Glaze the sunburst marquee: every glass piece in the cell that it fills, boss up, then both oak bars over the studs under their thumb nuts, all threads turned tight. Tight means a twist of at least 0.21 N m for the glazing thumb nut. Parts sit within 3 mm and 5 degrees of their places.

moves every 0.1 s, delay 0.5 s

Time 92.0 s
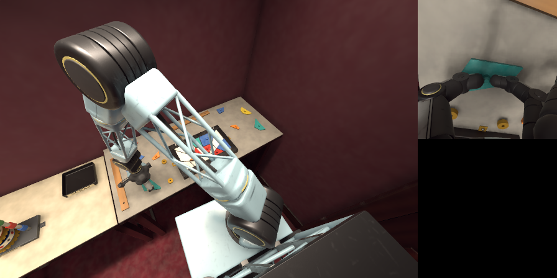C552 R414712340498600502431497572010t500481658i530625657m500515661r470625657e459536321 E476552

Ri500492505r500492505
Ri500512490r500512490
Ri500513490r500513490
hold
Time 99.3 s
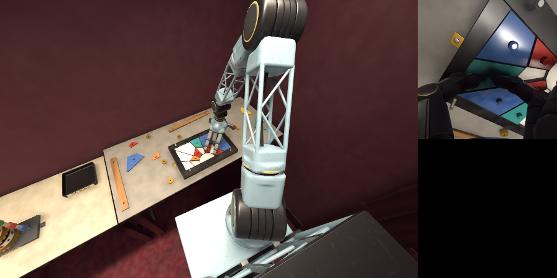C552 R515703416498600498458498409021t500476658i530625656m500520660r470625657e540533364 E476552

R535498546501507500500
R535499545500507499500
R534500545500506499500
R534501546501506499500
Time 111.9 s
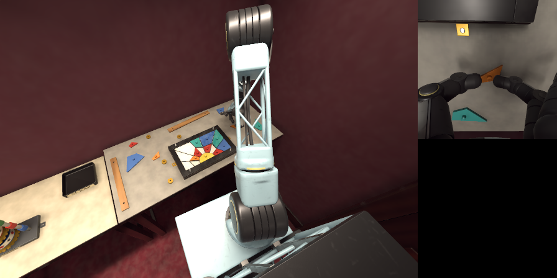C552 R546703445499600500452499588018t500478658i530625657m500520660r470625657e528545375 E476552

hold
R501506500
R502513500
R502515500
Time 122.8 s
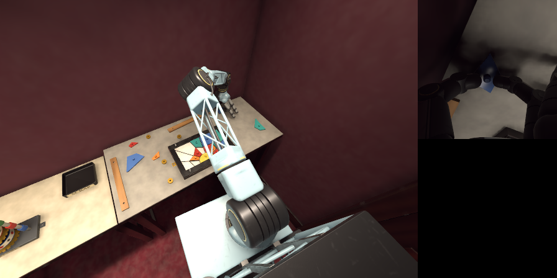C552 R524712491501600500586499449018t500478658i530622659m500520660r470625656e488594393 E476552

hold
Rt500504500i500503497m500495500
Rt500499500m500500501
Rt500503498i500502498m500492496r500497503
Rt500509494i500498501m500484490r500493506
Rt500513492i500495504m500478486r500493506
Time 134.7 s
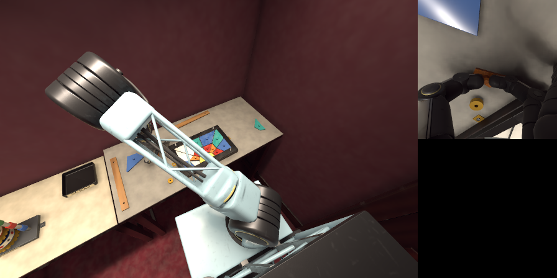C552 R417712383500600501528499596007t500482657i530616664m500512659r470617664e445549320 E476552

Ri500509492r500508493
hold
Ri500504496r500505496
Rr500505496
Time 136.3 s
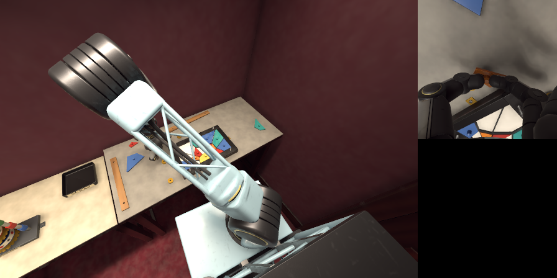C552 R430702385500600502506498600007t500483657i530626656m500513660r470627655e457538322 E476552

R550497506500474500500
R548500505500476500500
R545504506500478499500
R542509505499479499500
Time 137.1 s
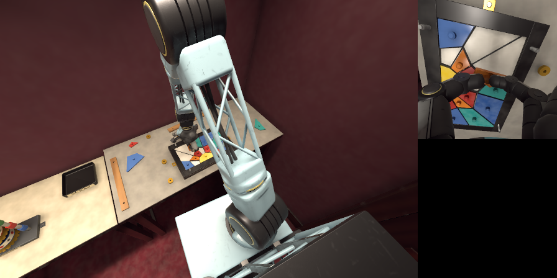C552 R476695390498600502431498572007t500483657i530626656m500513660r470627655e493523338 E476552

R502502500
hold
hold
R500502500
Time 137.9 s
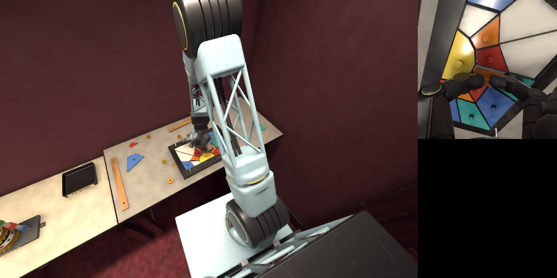C552 R488703392499600501417498556007t500483657i530626656m500513660r470627655e499527347 E476552

R500504500
hold
hold
Rt500510494m500483490
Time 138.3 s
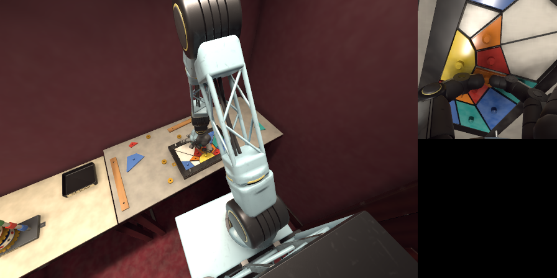C552 R488705392499600501417498555007t500483657i530626656m500513660r470627655e499528350 E476552

Rt500503498m500494497r500501500
Rt500499500m500500501r500501500
Rm500501500
Rt500499500
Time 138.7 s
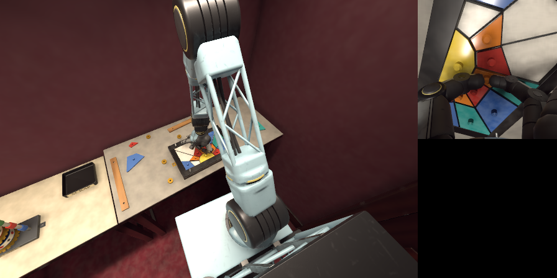C552 R488706392499600501417498555007t500483657i530626656m500513660r470627655e499529350 E476552

Rt500499500m500501500r500501499
Rt500497500m500503500
Rt500495500m500506500r500504497
Rt500494500i500499501m500506499r500502498
Rt500497501m500504500
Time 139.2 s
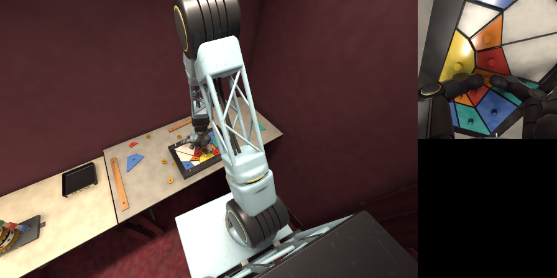C552 R488706392499600501417498555010t500481657i530626656m500514660r470624657e499529350 E476552

R501499500t500500501m500501500
R504492502
R510485506
R526484514t500501500
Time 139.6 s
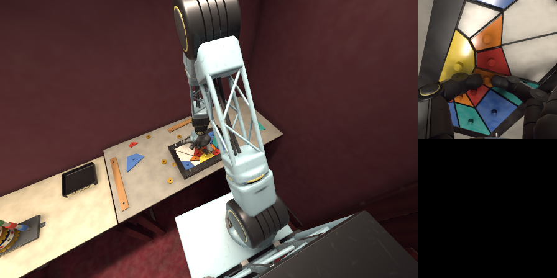C552 R488706392499600501417498555016t500478657i530626656m500518660r470625657e499529350 E476552

R540487523
R548491528
R550494529
R550496528
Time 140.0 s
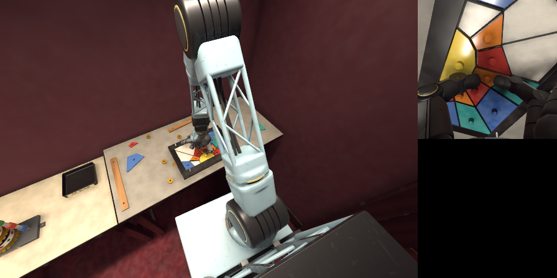C552 R490704392499600501417498555020t500477658i530625656m500520660r470625657e501527348 E476552

R551497528
R551498528501501500500
R550498528e526507513
R550498529e524509513
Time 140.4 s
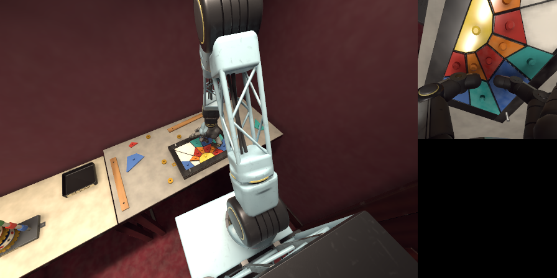C552 R507699402498600501416498555019t500478658i530625656m500520660r470625657e514525352 E476552

R550499529500500500500e525511514
R551501528
R550501528
R550502528
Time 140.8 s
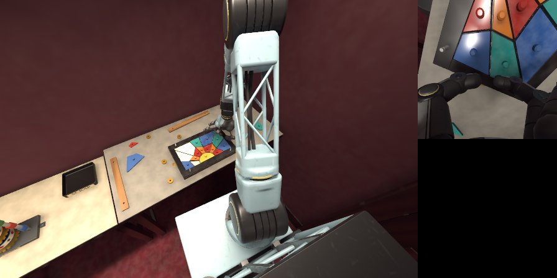C552 R529697415498600501417498556019t500478658i530625656m500520660r470625657e528528358 E476552

R550502529
R550503529
R550505528
R549507527
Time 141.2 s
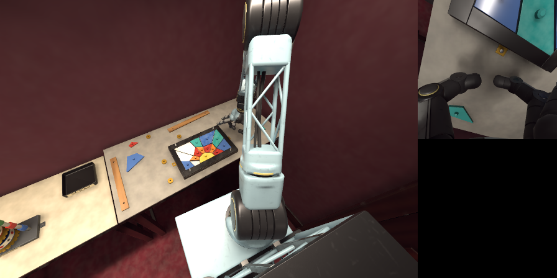C552 R551697428498600501417498556019t500478658i530625656m500520660r470625657e540533364 E476552

R545510525501501500500
R530514518
R515516510
R505510504e500508507
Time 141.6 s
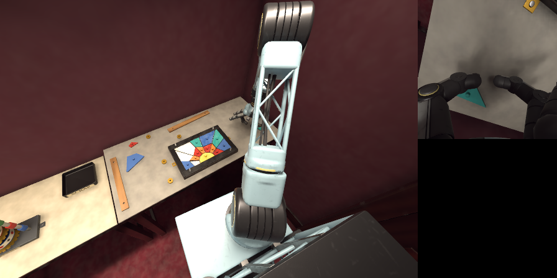C552 R573698441498600501417498556019t500478658i530625656m500520660r470625657e552541371 E476552

hold
hold
hold
hold
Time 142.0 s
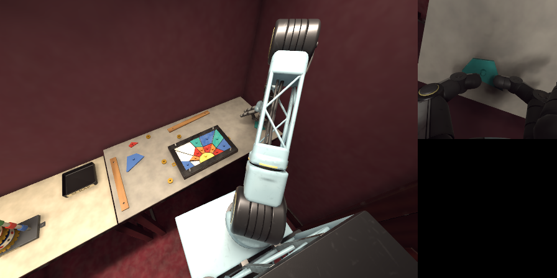C552 R589704450497600501417497556019t500478658i530625656m500520660r470625657e561550377 E476552

hold
hold
R500500499
hold
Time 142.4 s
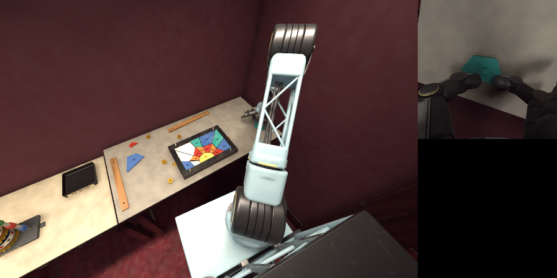C552 R590705451497600501417497556019t500478658i530625656m500520660r470625657e560551378 E476552

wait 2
R501506499
R502513498500499500500
R501515498
R500512499
R500508499
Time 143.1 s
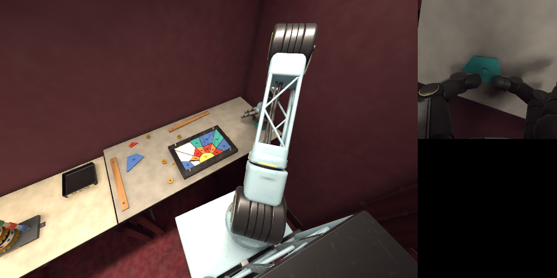C552 R590705450498600501417497556019t500478658i530625656m500520660r470625657e560551378 E476552

R500505500
hold
hold
Rt500501500m500499500
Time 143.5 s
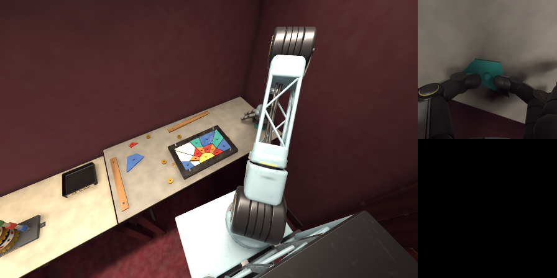C552 R591711450497600501417497556019t500478658i530625656m500520660r470625657e562554380 E476552

Rt500504500m500495500
hold
Rt500504500m500495500
Rt500503500m500495500
Rt500498500m500499500
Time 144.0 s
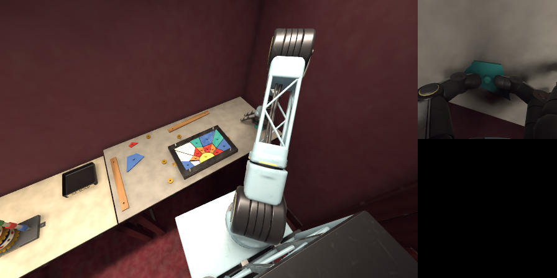C552 R591712450498600501417497556019t500478658i530625656m500520660r470625657e562554380 E476552

Rt500503498i500496503m500492496r500496503
Rt500508495i500493506m500484490r500493506
R500499499t500513492i500493506m500479486r500493506
R497490498i500492506m500481488r500492506
R491481495500498500500t500514493i500492506m500480488r500492506
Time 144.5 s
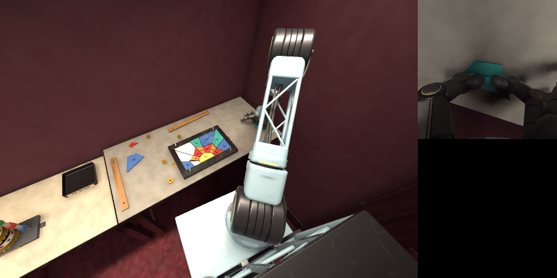C552 R591712450498600501417497556011t500481658i530625657m500515660r470625657e562554380 E476552

R476478487500495500500i500492506r500492506
R460480479500493500500i500492505m500479488r500492505
R451485474500492500500i500492505m500479487r500492505
R449489472500491500500i500492505r500492505
R449492472500491500500i500492505r500492505
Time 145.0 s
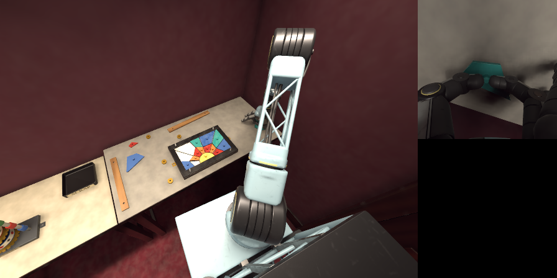C552 R590710449497600501417497555007t500482656i530616664m500513659r470616664e561551378 E476552

R448493472499491500500i500492505r500492505
R448493472499491500500e472483485
R449494472499491500500e473485485
R449495472499491501500e475486485
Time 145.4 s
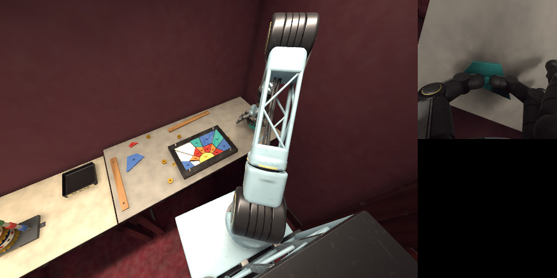C552 R573702439498600502411497546007t500483657i530607670m500513659r470607670e552540370 E476552

R448496472499491501500e476488485
R448497472500491500500e475489485
R448497472500491500500e475490485
R448497471499491501500e475491486
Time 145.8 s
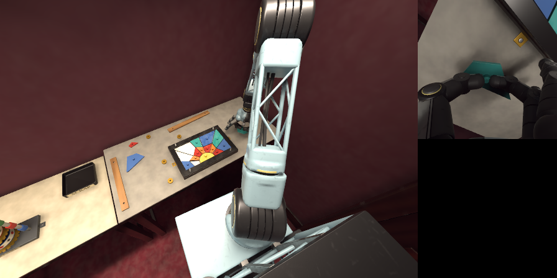C552 R550699427498600501406498533007t500483657i530599675m500513659r470599675e540532363 E476552

R449498472499491501500e475492487
R448498472500491500500e475494487
R448498472500491500500e474495486
R448499472499491500500
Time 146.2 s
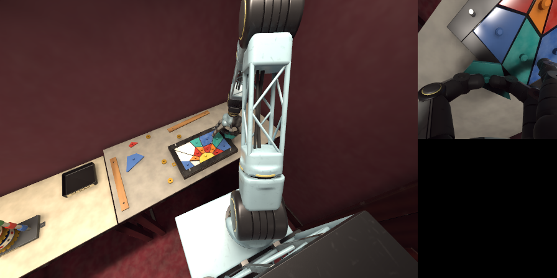C552 R527697414498600501402498519007t500483657i530598675m500513659r470598676e528527356 E476552

R448500472499491501500
R448501472500491501500
R449502472500491500500
R449504473500491500500
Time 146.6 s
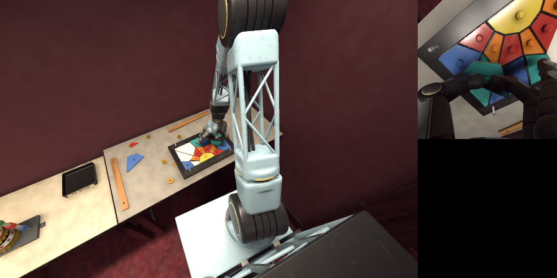C552 R504697402498600501400498506007t500483657i530598675m500513659r470598676e516524350 E476552

R453506475500492501500
R467511482500494501500
R482514490
R493510497499499501500
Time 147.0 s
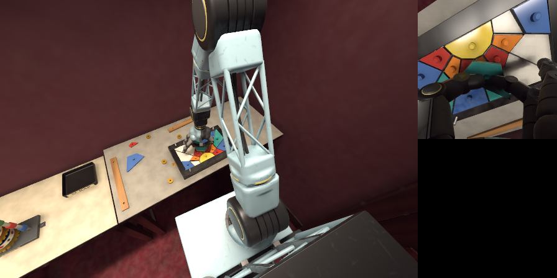C552 R481697389497600500400497492007t500483657i530598675m500513659r470598676e504523344 E476552

hold
hold
hold
hold
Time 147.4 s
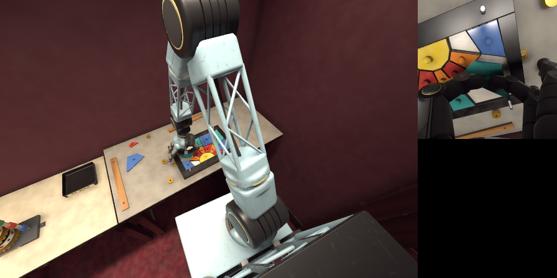C552 R464701380498600500402498482007t500483657i530598675m500513659r470598676e493526343 E476552

hold
hold
hold
hold
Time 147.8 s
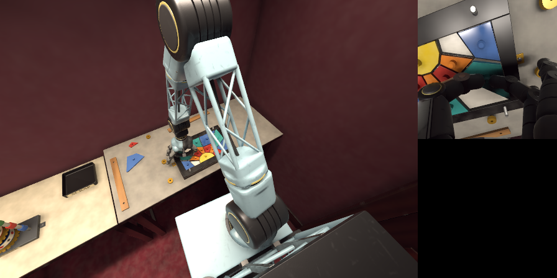C552 R463703379497600499402497481007t500483657i530598675m500513659r470598676e494527344 E476552

R500502501501501500500
R500504501
R500505500501501500500
R500505500
R500505500
R500504500
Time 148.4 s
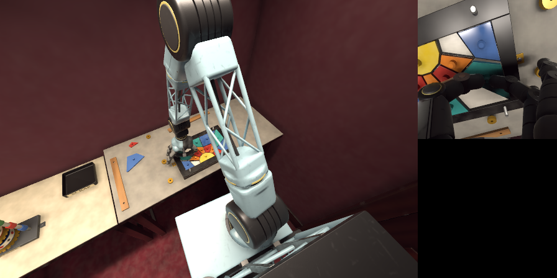C552 R463703379497600499402497482007t500483657i530598675m500513659r470598676e494527344 E476552

hold
R500501500
hold
hold
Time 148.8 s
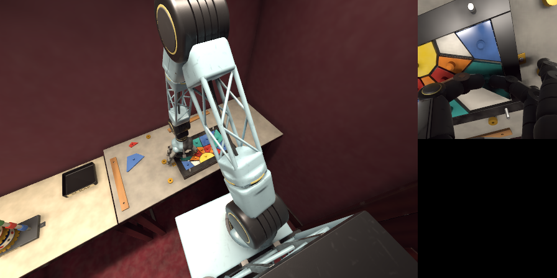C552 R463705380497600500402497483007t500483657i530598675m500513659r470598676e492528346 E476552

Rt500507496m500488494
Rt500500499m500499500
Rt500499500m500501500
Rt500499500
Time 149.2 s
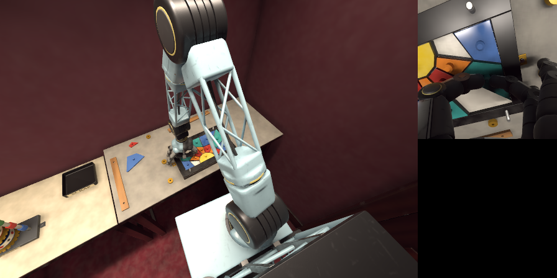C552 R463706380497600500402497483008t500482657i530598675m500514660r470598676e492529346 E476552

Rt500499500
Rt500499500m500501500
Rt500495500m500504500
Rt500495500m500505500
Rt500495500
Rt500499500i500513492r500513492
R497496500i500516490r500520487
R490489500t500501501i500516490r500520487
R477484499500499500500t500501501i500516489r500515489
R462484499500497500500i500512491r500509493e485497483
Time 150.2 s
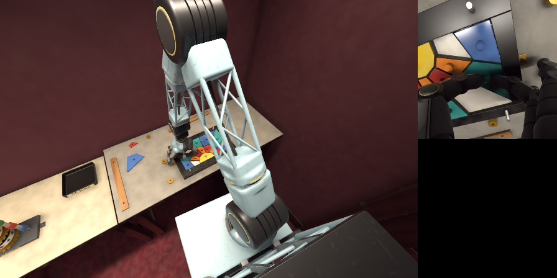C552 R463706380497600500402497483018t500478657i530598675m500519660r470598676e492529346 E476552

R450487500500496500500i500509493r500505496e478502485
R444491499500496500500r500505496e476506489
R444494499500496500500i500502498r500503497e475509492
R444496499499496501500e474511494
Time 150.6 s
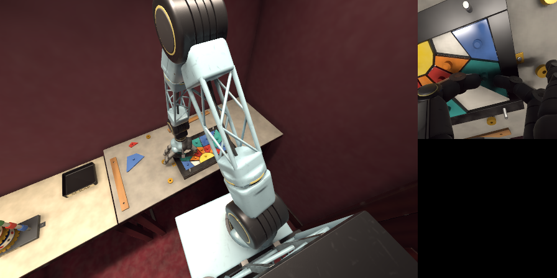C552 R460703379497600500402497483020t500477657i530613666m500520660r470617664e491527342 E476552

R443498499499496501500e473514497
R443500499500496501500i500503497r500503497
R444502499500495500500
R444504500500495500500r500504496
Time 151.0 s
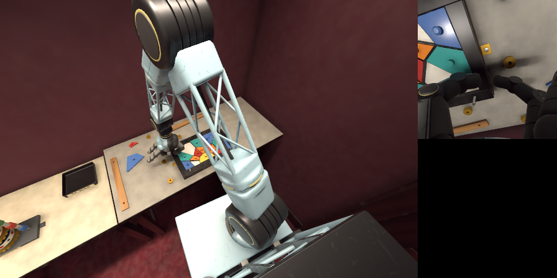C552 R438697379497600500403497477019t500478658i530623658m500520660r470624658e480529337 E476552

R445507500500496501500
R447511499500496501500
R456513499501497501500r500503497
R471516499501498501500
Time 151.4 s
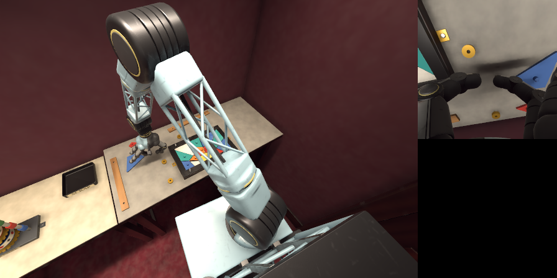C552 R413697378497600499404497471019t500478658i530622659m500520660r470622660e468536336 E476552

R486512500r500503497
R496506500
hold
Rr500503497
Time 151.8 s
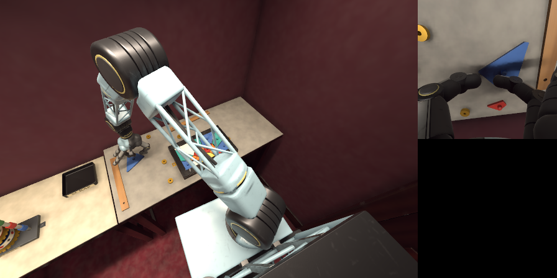C552 R390701378498600498406497465019t500478658i530622659m500520660r470622660e456547337 E476552

R500499501
R500503500
R500510499r500503497
R501514499
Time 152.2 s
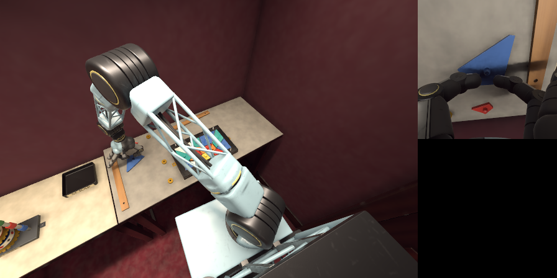C552 R384705378497600499407497464019t500478658i530622659m500520660r470621660e453551337 E476552

R501513500
R500509500r500503497
R500506500
R500504500r500503497
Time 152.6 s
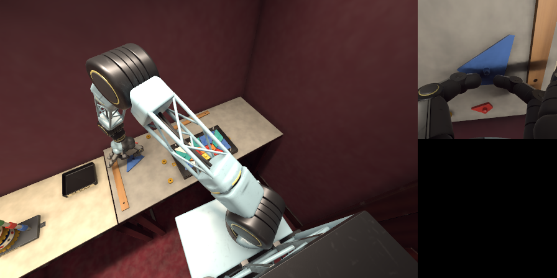C552 R384706378497600499407497464019t500478658i530622659m500520660r470620661e452552338 E476552

Rr500503497
hold
hold
hold
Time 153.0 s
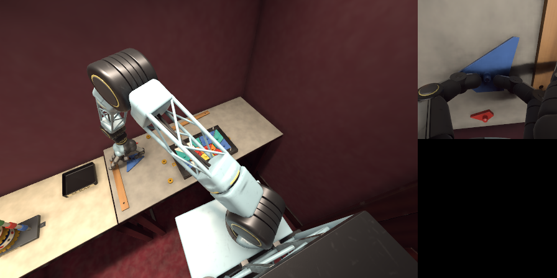C552 R384711378497600499407497464019t500478658i530622659m500520660r470618663e451554339 E476552

Rt500501500i500502498m500498500r500509492
Rt500505500m500495500
hold
Rm500495500
Rt500503500m500499500
Rt500500499m500496498r500504496
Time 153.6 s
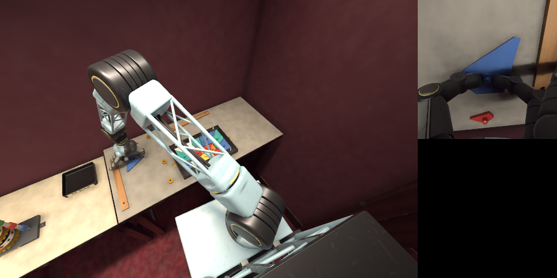C552 R384712378497600499407497464019t500478658i530622659m500520660r470616664e451555339 E476552

Rt500505496i500500499m500488493r500501499
Rt500510493i500496503m500480487r500498502
R501498500t500512493i500493506m500479487r500495504
R502489501t500513493i500494505m500479488r500493505
R506480502500503500500i500495504r500493505
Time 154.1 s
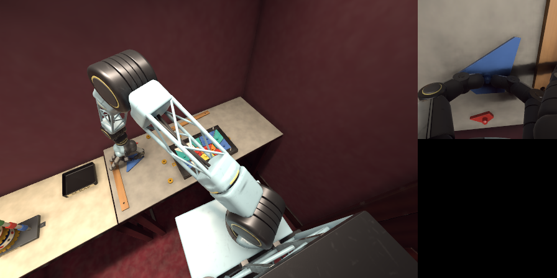C552 R384712378497600499407497464010t500482658i530621660m500516660r470620661e451555339 E476552

R522475504500510500500t500514493i500495503r500493505e516477491
R538474508500517500500t500514492m500479487r500493505e522471490
R548477510499522500500e525471492
R553482511499524500500i500494503m500478486r500498501
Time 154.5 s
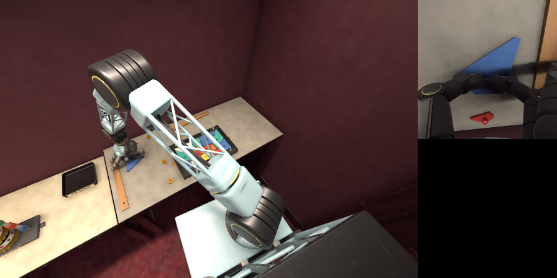C552 R384710378497600499407497464007t500483657i530614666m500513659r470615666e452553339 E476552

R554487512500525500500i500493504r500501499
R555489511500525500500i500492504
R555491511500525499500i500493504r500498501
R555493512499525499500
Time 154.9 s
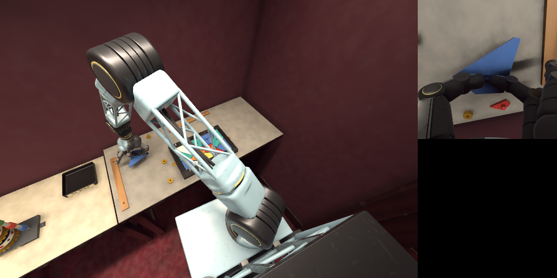C552 R398700381496600500401496486007t500483657i530609669m500513660r470607671e460542335 E476552

R554495512499524499500i500495502r500496502
R555496512500525499500i500497501r500496502
R555499511500525499500e514491500
R555501511500525500500i500498501r500496502e514494503
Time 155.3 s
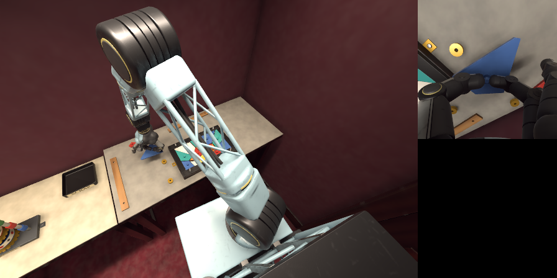C552 R422695386496600501403495524007t500483657i530601674m500513660r470607671e471533333 E476552

R553507511500524500500
R548511511500521499500
R530517507500513499500r500497501
R512520503500506499500
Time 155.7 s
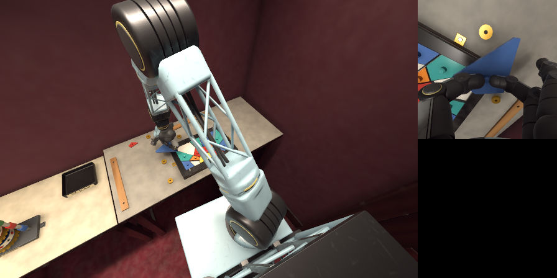C552 R446694391497600502419496559007t500483657i530596676m500513660r470602673e479528334 E476552

R503514500
Rr500497501
hold
hold
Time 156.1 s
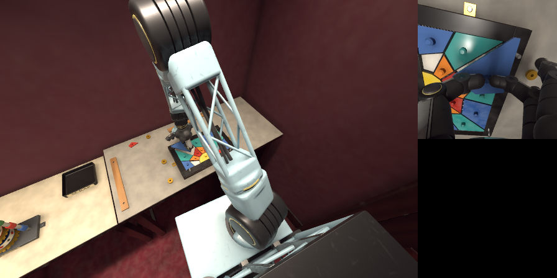C552 R465699396497600503440496580007t500483657i530594677m500513660r470599675e484528339 E476552

hold
hold
hold
R499500500
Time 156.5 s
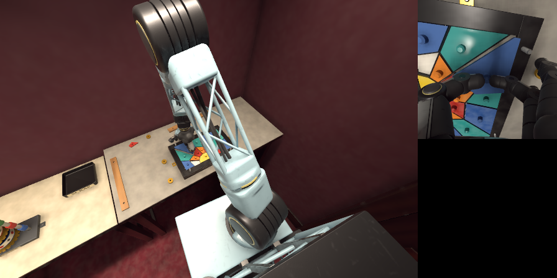C552 R466702396498600503442496581007t500483657i530594677m500513660r470595676e483530342 E476552

hold
hold
hold
R500502500500499501500
R500504500499498502500
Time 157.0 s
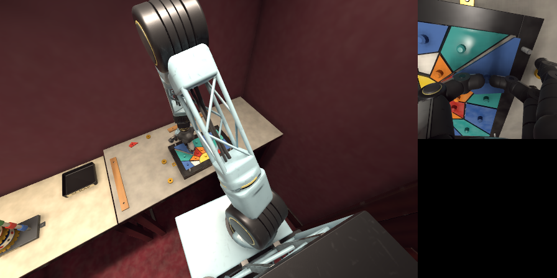C552 R466702396498600503442496581007t500483657i530594677m500513660r470595676e483530342 E476552

R501505500
R501505500
R500505500
R500504500
hold
